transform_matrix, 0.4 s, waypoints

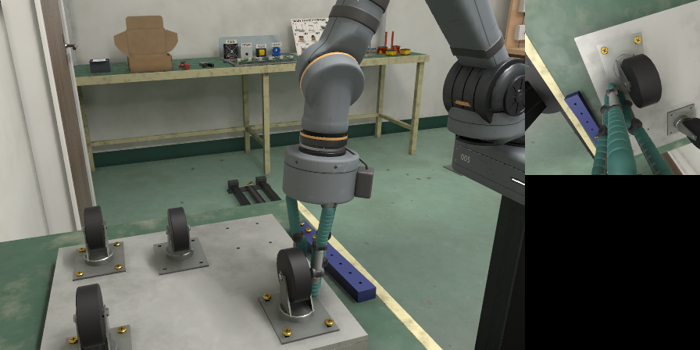R 530 117 825, 10 5 -99, 88 47 11, 14. Base. Camera 754 651 1215, -26 -90 -36, -96 29 -2
matrix: -0.472 0.876 0.095 0.530 0.881 0.470 0.050 0.117 -0.001 0.108 -0.994 0.825; gripper: 0.014
base: 0.000 0.000 0.000

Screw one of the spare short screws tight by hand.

matrix: 0.221 0.969 0.106 0.529 0.975 -0.219 -0.025 0.125 -0.001 0.109 -0.994 0.825; gripper: 0.000
base: 0.000 0.000 -0.001
